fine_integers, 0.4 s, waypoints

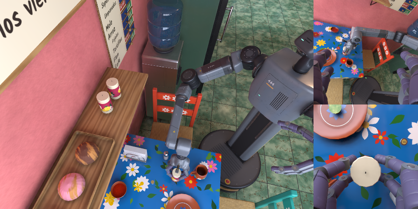R 669 -25 82, 23 20 -95, 65 -76 0, 38, tips 22 -28 175, 22 29 176, -22 30 176, -22 -30 176. L 398 202 620, 32 -72 -62, -73 -61 32, 151, tips 22 88 176, 22 -88 176, -22 -88 176, -22 88 176. Camera 950 202 1302, -30 -50 -81, -85 52 0
66854,-2544,8183,-28144,-10476,-4432,3839,2249,-2850,17540,2211,2909,17552,-2211,2968,17576,-2211,-2998,17578,39796,20204,61986,22236,-8463,8191,15130,2211,8762,17588,2211,-8770,17584,-2211,-8770,17584,-2211,8770,17584

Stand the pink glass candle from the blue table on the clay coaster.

66725,-2689,7660,-27812,-10362,-5346,7415,2247,-4728,17541,2211,4737,17550,-2211,4739,17581,-2211,-4751,17579,39825,20185,61989,22237,-8461,8189,15130,2211,8762,17588,2211,-8771,17584,-2211,-8771,17584,-2211,8770,17584
